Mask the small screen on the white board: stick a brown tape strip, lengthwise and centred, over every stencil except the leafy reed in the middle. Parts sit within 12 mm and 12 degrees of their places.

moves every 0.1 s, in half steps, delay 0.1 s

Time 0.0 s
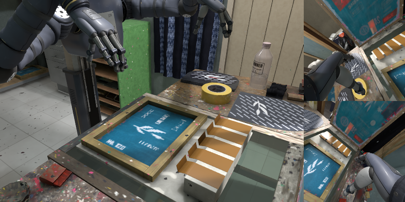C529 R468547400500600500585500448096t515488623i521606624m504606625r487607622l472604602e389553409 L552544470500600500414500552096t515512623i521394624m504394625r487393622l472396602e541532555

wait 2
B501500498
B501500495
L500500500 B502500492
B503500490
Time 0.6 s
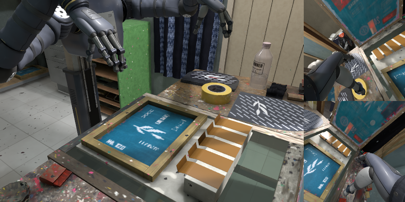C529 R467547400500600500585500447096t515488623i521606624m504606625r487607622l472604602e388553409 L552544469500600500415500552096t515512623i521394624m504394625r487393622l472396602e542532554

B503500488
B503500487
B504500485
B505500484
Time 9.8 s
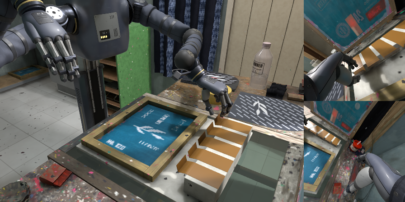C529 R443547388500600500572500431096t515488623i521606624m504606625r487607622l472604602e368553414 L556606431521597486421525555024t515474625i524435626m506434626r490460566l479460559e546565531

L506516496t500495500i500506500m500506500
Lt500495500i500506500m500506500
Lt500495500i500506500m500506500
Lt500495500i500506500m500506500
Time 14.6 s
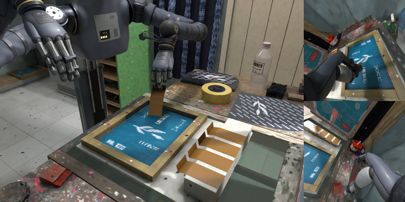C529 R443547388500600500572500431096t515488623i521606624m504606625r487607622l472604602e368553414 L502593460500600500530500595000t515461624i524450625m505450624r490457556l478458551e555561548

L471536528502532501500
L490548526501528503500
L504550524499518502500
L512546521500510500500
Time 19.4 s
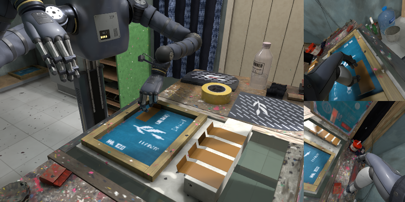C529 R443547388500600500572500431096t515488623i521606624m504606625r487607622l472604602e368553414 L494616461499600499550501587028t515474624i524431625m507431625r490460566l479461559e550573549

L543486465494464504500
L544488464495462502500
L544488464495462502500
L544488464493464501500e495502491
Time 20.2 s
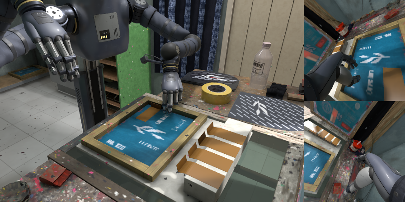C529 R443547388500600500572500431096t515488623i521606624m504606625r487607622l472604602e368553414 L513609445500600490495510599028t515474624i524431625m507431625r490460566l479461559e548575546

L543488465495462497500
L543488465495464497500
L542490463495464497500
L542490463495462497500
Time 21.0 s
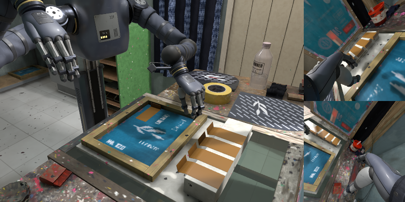C529 R443547388500600500572500431096t515488623i521606624m504606625r487607622l472604602e368553414 L533605428511598484442520579028t515474624i524431625m507431625r490460566l479461559e540577531

L545500462496464494500e472488451
L542510463496468494500e469490454
L534510470497478496500
L523508480497486496500
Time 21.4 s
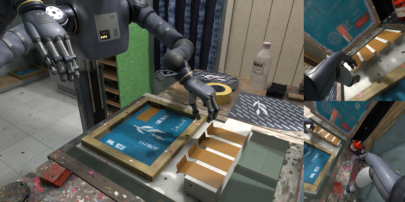C529 R443547388500600500572500431096t515488623i521606624m504606625r487607622l472604602e368553414 L543605420519597485424524561028t515474624i524431625m507431625r490460566l479461559e534574521

L511504492
L503502499
L502500501500500500500
hold
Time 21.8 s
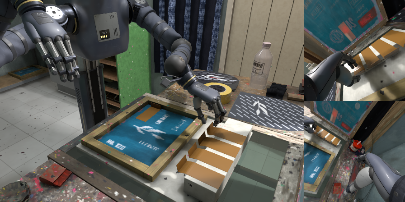C529 R443547388500600500572500431096t515488623i521606624m504606625r487607622l472604602e367553414 L547606417521597485421526556028t515474624i524431625m507431625r490460566l479461559e532573518

L500502500t500496500i500503500m500504500
L504514497t500495500m500505500
L506526496t500495500i500504500m500505500
L506524496t500495500i500504500m500505500
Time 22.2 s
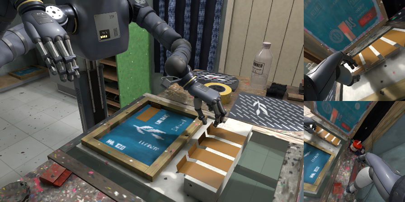C529 R443547388500600500572500431096t515488623i521606624m504606625r487607622l472604602e367553414 L547607417521597485421526555023t515472624i524433625m507434625r490460566l479461559e531573518

L504516495t500496500m500505500
L504508497t499496500i500504500m500505500
L500502500t499496500i500504500m500505500
Lt499500500i500504500m500505500
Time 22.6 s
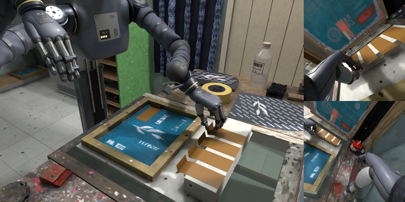C529 R443547388500600500572500431096t515488623i521606624m504606625r487607622l472604602e367553414 L548611416521597485421526556013t515467625i524437625m507440625r490460566l479461559e530574517

Lt500501500i500504500m500505500
Li500504501m500505500
Li500504500m500505500
Li500505500
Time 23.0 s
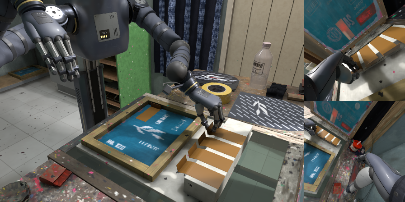C529 R443547388500600500572500431096t515488623i521606624m504606625r487607622l472604602e367553414 L548611416521597485421526556008t515467625i524442625m507446625r490460566l479461559e530575517

Lt500498500i500505500m500501500
L502494501503500504500t500493498i499503499m500502499
L505488498506500510500t500495500i500503500m500501500
L507480495513500520500t500497500
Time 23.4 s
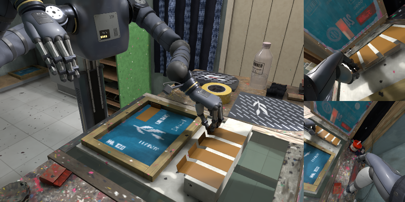C529 R443547388500600500572500431096t515488623i521606624m504606625r487607622l472604602e367553414 L548611416520597486421524556002t515466625i524448626m507449625r490460566l479461559e530574517

L511474492517500524500t501494498i500503499m499503499r500500499l500500499
L518468486516500521500t501489496i498506498m499506497r500500497l501500497e498444468
L523462484512500517500t501486495i498507497m499507496e500434467
L527454482506500510500i498505498r500500497e501432471
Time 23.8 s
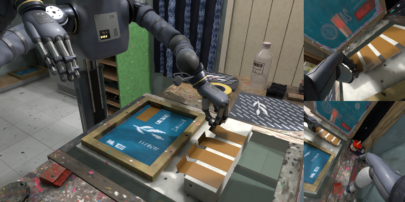C529 R443547388500600500572500431096t515488623i521606624m504606625r487607622l472604602e368553414 L550605414505600497418506557000t515464624i524450625m506450625r490460565l479461558e530566511

L527450482502500505500i498506497m499507496r500500497l501500498e501434476
L520438485t501487496l500500498e503434484
L513430491i499506498r500500497l500500498e505436489
L508440497r500500497l500500498e506450496
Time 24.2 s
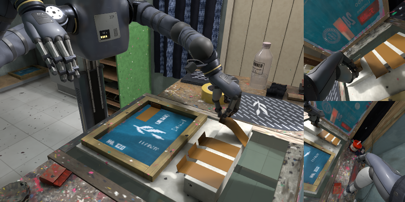C529 R443547388500600500572500431096t515488623i521606624m504606625r487607622l472604602e368553414 L555594411499600500418499557000t515462624i523450625m505451625r490460561l479461555e530551506

L503458499e504464497
L502478501r500499498l500499498e504476497
hold
hold
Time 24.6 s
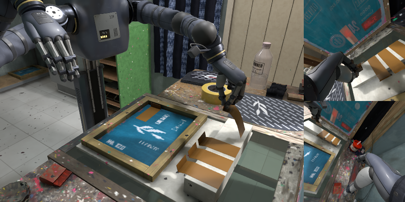C529 R443547388500600500572500431096t515488623i521606624m504606625r487607622l472604602e368553414 L556584410500600500418500557000t515462624i524450625m505451625r490460558l479460553e531542505

Lt501487495r500499499l500499499
hold
L496502505500504500500
L489502510500510500500r499499499l500499499
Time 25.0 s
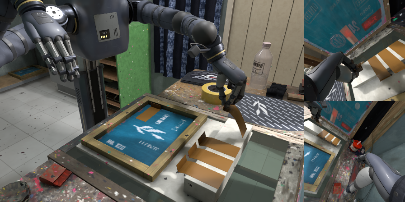C529 R443547388500600500572500431096t515488623i521606624m504606625r487607622l472604602e368553414 L556584410500600500418500557000t515462624i524450625m505451625r490459557l478459552e531542505

L479504521500520500500
L469506532500528500500
L464508538500532500500
L459508538500534500500
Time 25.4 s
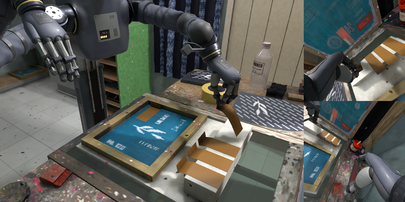C529 R443547388500600500572500431096t515488623i521606624m504606625r487607622l472604602e368553414 L552585414500600500427500568000t515462624i524450625m505451625r490458556l478458551e538545512

L459508540499536502500
L458508540501538503500
L459508538502538501500
L459510538500536500500e525508541
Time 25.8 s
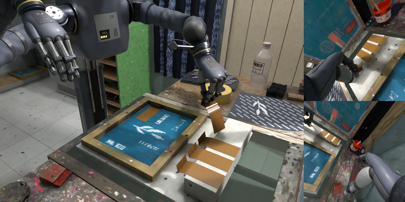C529 R443547388500600500572500431096t515488623i521606624m504606625r487607622l472604602e368553414 L543587423500600500449500586000t515462624i524450625m505451625r490458556l478458551e546550523

L459510540500536500500
L459508540502536501500
L459508538501536503500
L459508538499538502500
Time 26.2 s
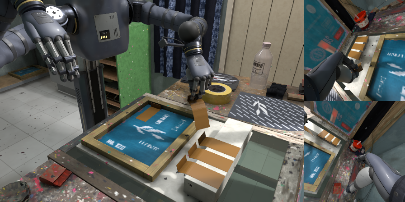C529 R443547388500600500572500431096t515488623i521606624m504606625r487607622l472604602e368553414 L533589432501600500474500597000t515462624i524450625m505451625r490458556l478458551e551552532

R500500500 L459508540500538500500
L459508540502536501500
L459510540501536503500
L459508538499536502500t500487496r500499499
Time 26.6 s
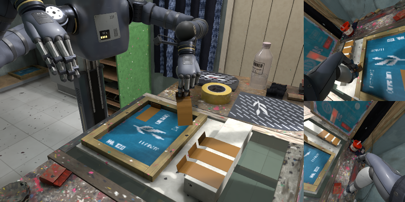C529 R443547388500600500572500431096t515488623i521606624m504606625r487607622l472604602e368553414 L524591440501600500503500600000t515462624i524450625m505451625r490458556l478458551e553554539

L459508538500536500500
L459510538502536501500e505504518
L462514537502536501500e505504518
L470522534500536500500e503508517
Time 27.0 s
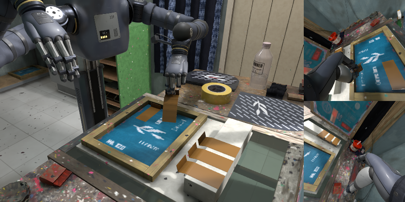C529 R443547388500600500572500431096t515488623i521606624m504606625r487607622l472604602e368553414 L515593449500600500530500595000t514462624i524450625m505451625r490457556l478458551e555556544

L483536532500532500500
L496548527502526501500
L507552523502518501500
L512546521499510502500
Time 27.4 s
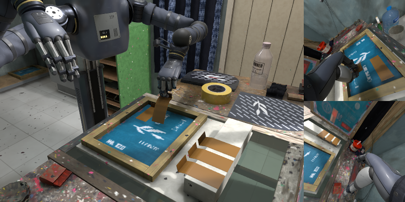C529 R443547388500600500572500431096t515488623i521606624m504606625r487607622l472604602e368553414 L511601456500600500553500585000t514462624i524450625m505451625r490457556l478458551e555560548

L510532516
L508520511500502500500
L504510506
hold
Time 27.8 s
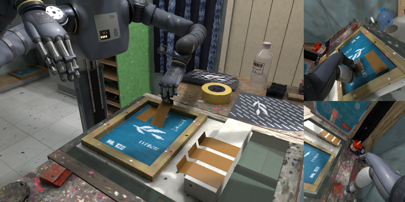C529 R443547388500600500572500431096t515488623i521606624m504606625r487607622l472604602e368553414 L513608460500600500557500582000t514462624i524450625m505451625r490457556l478458551e555564553

hold
hold
L502504501
L505510504500502500500
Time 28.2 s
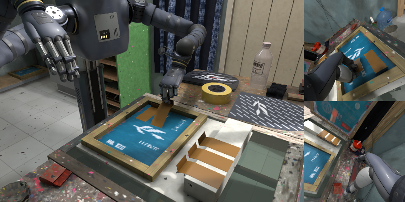C529 R443547388500600500572500431096t515488623i521606624m504606625r487607622l472604602e368553414 L513609460500600500557500582000t514462624i524450625m505451625r490457556l478458551e555564553

L507520508
L508528511500502500500
L508532511
L508530511t499487495
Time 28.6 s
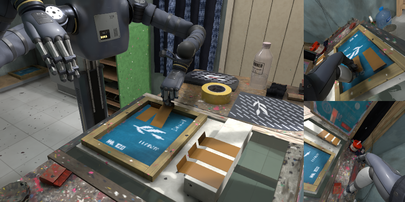C529 R443547388500600500572500431096t515488623i521606624m504606625r487607622l472604602e368553414 L514613461500600500558500581000t514462624i524450625m505451625r490457556l478458551e555565555

L505520507
L501512503
L500506500
hold
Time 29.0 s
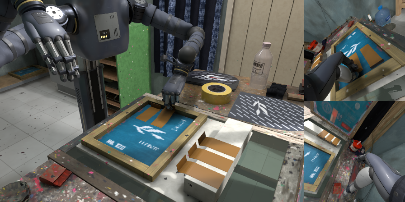C529 R443547388500600500572500431096t515488623i521606624m504606625r487607622l472604602e368553414 L515618463500600500558500581000t514462624i524450625m505451625r490457556l478458551e554568557

hold
L500496500t500490496i499505498m500505497
L500492500t500497499i500502499m500502499
L500488500t500501500i500499500m500499500
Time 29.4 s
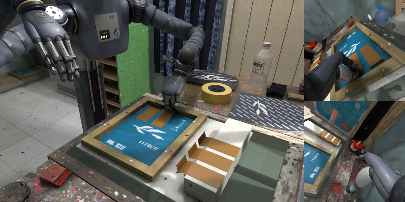C529 R443547388500600500572500431096t515488623i521606624m504606625r487607622l472604602e368553414 L515618463500600500558500581000t514462624i524450625m505451625r490457556l478458551e554568557

L500484500t500502500i500497500m500497500
L498478499t500503500i500496500m500496500
L495476496t500504500i500496500m500496500
L488484483t500511500i500486500m500485500r500502504l501502504
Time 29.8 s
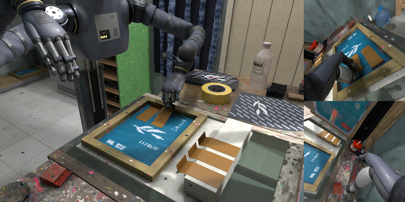C529 R443547388500600500572500431096t515488623i521606624m504606625r487607622l472604602e368553414 L515614462500600500558500581002t514464624i524447625m505447625r490457556l478458551e555566556

L477494469i500483499m500483499r500501503l500501503
L471506459t501507500i499487500m501488500r500502507l501502506
L471516459i500495500r500501504l500501503e485504453
L477536469l500500503
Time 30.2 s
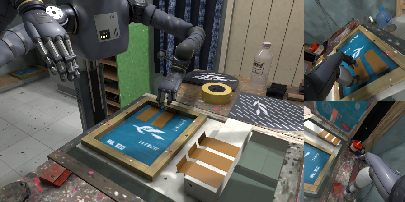C529 R443547388500600500572500431096t515488623i521606624m504606625r487607622l472604602e368553414 L511613456500600500558500581028t514474624i524431625m506431625r490459560l478460554e553566549

L488550483i500501500r500500502l500500502
L494546495r500500502
L500530500r500500502
L500516500r500500502l501500501
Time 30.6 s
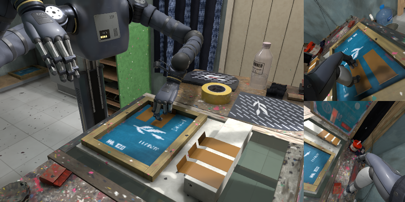C529 R443547388500600500572500431096t515488623i521606624m504606625r487607622l472604602e368553414 L507622452500600500558500581029t515475624i524431625m506431625r490460564l478460558e550570544

Lr500500502
hold
Lt500499500l500501501
Lt500495499i500502499m500502499r500500499l500501500
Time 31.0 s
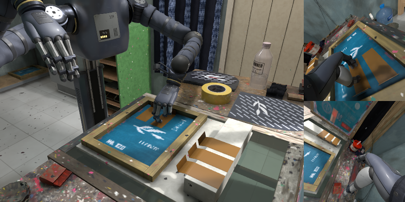C529 R443547388500600500572500431096t515488623i521606624m504606625r487607622l472604602e367553414 L507623452500600500558500581029t515475624i524432625m506431625r490460566l479460559e549571545

Rr500499500 Lt501490498i500504499m500504499r500500497l500500497
Ri501500500m501500500r500480501l501492504 Ll501500497
Ri502500500m502500500r501448487l503463506 Lr500500497
Rr502436457l507439486 L499502502i500502500m500502500r500500497l501499498
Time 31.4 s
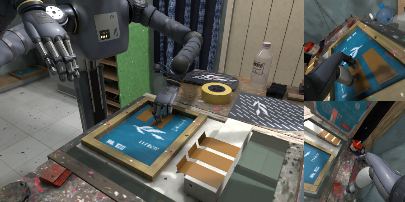C529 R443547388500600500572500431096t515488623i522605624m504606625r487595623l472600605e367553414 L507624452500600500558500581017t516467623i524435624m506435624r490460563l479461557e549571545

Ri502500500r502456447l507444457 Ll501499498
Rr502484459l505472452 Lr500500497l500499498
Rr501498485l501496470 Lr500500497l500500498
Rr500500498l500501493 Ll500500498
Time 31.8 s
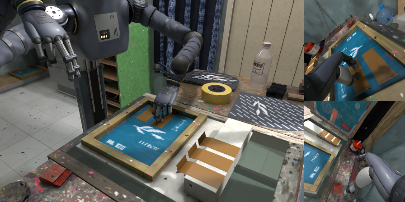C529 R443547388500600500572500431096t515488623i524605624m506606625r490540570l479538565e367553414 L507624452500600500558500581014t516466622i524436624m506436624r490460560l479460554e549571545

R503500499t500504501i500493501m500496500r500500497l500500497 L502500501t499501500m500499500r500499497l500499498
R514506498t500512501i500485501m500488500l500500498e501496498 L503488504t499503501i500499500m500498500r500499499
R530512497498498499500t500511501i500486501e502494496 L506470505t499509502i500495501m500495501r500500505l500501504
R555522491495496496500t500513500i500489500m500488500 L513444511
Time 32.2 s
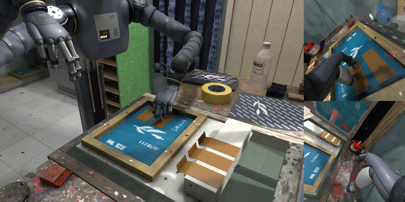C529 R445548388500600500572500431087t515495624i524594626m506599625r490540567l479539560e368552414 L508622452500600500558500581017t516467623i524436624m506435624r490459558l478459552e550571545

R578532486495496496500t500512500i500489500m500488500 L516422517i500497501
R591538486495496496500t500513500i500489500m500488500 L518412518r500500502l500500502
R596540486495496493500t500514500i500489500m501488500 L520408519r500500502l500500502e521450512
R594542485493494492500t500512500i500495500m501488500 L519408520r500500502e520448514
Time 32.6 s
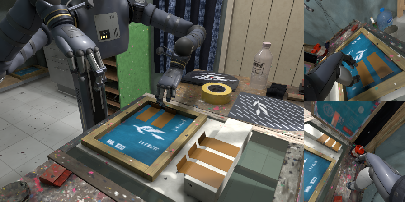C529 R463555385504600497574495433058t515510624i524581626m506584625r490540566l479539559e379557411 L511605456500600500558500581028t515474624i524432625m506432625r490460563l478461557e554564548

R592542484495494493500t500504500i500495500m500495500 L522408524r500500502l500500502
R592542484495496493500t500502500i500496500m500495500 L530416534
R591548486493496492500t500499500i500499500m500499500e565540507 L544426543l501500501
R585558485493494492500t500507499i500496499m500495499r500501499l500500499e556544514 L554436555
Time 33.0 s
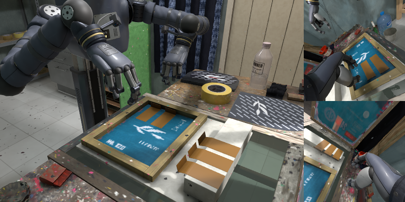C529 R483564381509599493577489437043t515517624i524575626m506576625r490540566l479539559e393563410 L517585462500600500558500581028t515475624i524432625m506432625r490460566l478461559e558553553

R579566487493494492500t500502500i500499500m500499500l501500500 L559440562
R572570488494496490500t500506499i500496499m500496499r500500499 L560442564
R570574489494496490500t500499500i500501500m500501500r500500501l500500501 L562444565
R569578487494496490500 L562444565
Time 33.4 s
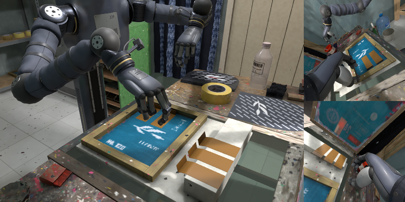C529 R501579378515598489578481441036t515522624i524572625m506572625r490540566l479539559e404572413 L530572476500600499558501581028t515475624i524432625m506432625r490460566l479461559e560547566

R566576487493496492500 L562444565e500470555
R555572491495496493500 L562444565e497472556
R541566493 L560444564e495478547
R522550495 L559446562e495476538
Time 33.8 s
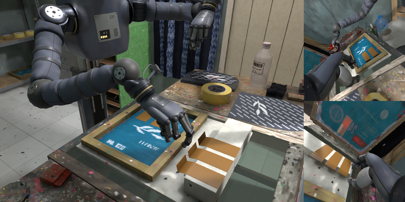C529 R515595376520597486579475444038t515520624i524574625m506574625r490540567l478539560e412579418 L544559491500600499558501581028t515475624i524432625m506432625r490460566l479461559e560542580

R511532496 L554450557
R504514497 L539462543
L525476527
L512490512
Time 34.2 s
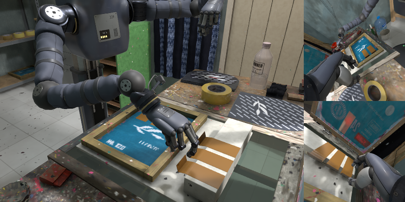C529 R518601375521597485579475444039t515520624i524574625m506574625r490540567l478539560e415581420 L555550502500600499558501581028t515475624i524432625m506432625r490460566l479461559e559538588

L504498502
hold
hold
hold
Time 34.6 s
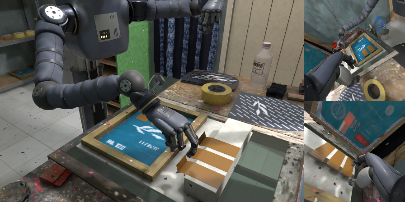C529 R518601375521597485579475444039t515520624i524574625m506574625r490540567l478539560e415582420 L556549503500600500558500581028t515475624i524432625m506432625r490460566l479461559e559537588

hold
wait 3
R498508499t500502500i500497500m500497500
R498516499t500504500i500496500m500496500
R497520501i500496500m500496500
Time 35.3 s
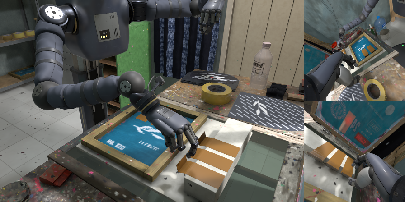C529 R517602375521597485579475444037t515521624i524572625m506573625r490540567l478539560e414582420 L556549503500600500558500581028t515475624i524432625m506432625r490460566l479461559e559537588

R499524502t500503500i500496500m500496500
R504528497t500503500i500496500m500496500
R507530495i500496500m500496500
R509524495t500503500i500496500m500496500
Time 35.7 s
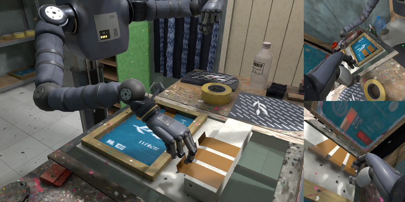C529 R518608375521597486579475444027t515525624i524567625m506568625r490540567l478539560e414584421 L556549503500600500558500581028t515475624i524432625m506432625r490460566l479461559e559537588

R506516496t500503500i500496500m500496500
Rt500503500i500496500m500496500
R500502500t500503500i500496500m500496500
Rt500503500i500496500m500496500
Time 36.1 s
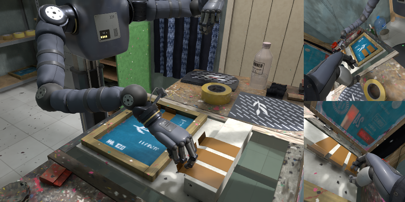C529 R519611374521597486579475444019t516528624i524563625m506563625r490540567l478539560e415584422 L556549503500600500558500581028t515475624i524432625m506432625r490460566l479461559e559537588

Rt499503500i500496500m500496500
Rt499503500i500495500m500496500
Rt500504500i500495500m500496500
Ri500495500m500496500
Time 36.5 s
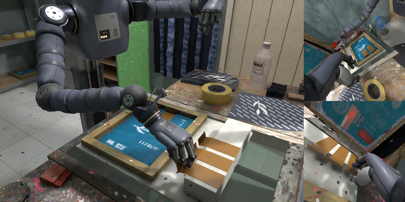C529 R519611374521597485579475444011t515532624i524557625m506558625r490540567l478539560e415584422 L556549503500600500558500581028t515475624i524432625m506432625r490460566l479461559e559537588

R500498500t500504500i500495500m500496500
R501494498503500504500t500504500i500495500m500495500
R504488497506500510500t500504500m500495500
R507480495512500517500t500504500
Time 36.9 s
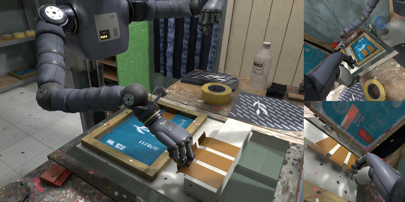C529 R519610374519597487580477444001t515536624i524552626m506553625r490540567l478539560e416584422 L556549503500600500558500581028t515475624i524432625m506432625r490460566l479461559e559537588

R512474494516498523500t500502499i499498499m500500499r500500499l500500499
R519466489516498523500t500507497i498496498m499498498r500500497l500500498
R523460484514500518500t501512495i498494497m499495496l501500497
R526454484506500510500r500500497
